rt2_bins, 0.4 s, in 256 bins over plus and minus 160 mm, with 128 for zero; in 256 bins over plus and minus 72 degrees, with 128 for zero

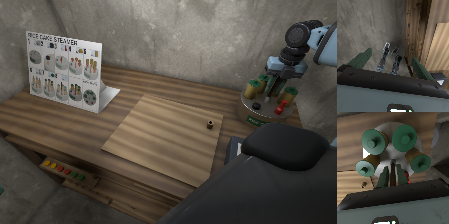R 344 -676 147, 0 0 -100, -77 -64 0, 22. L 376 163 291, 0 0 -100, 28 -96 0, 110. Base. Head -36 45. Camera 170 -48 536, 57 -42 -71, -59 -81 0

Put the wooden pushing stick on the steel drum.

0 128 127 172 128 128 128 204 128 128 128 128 128 128 0 128 128 128 128 128
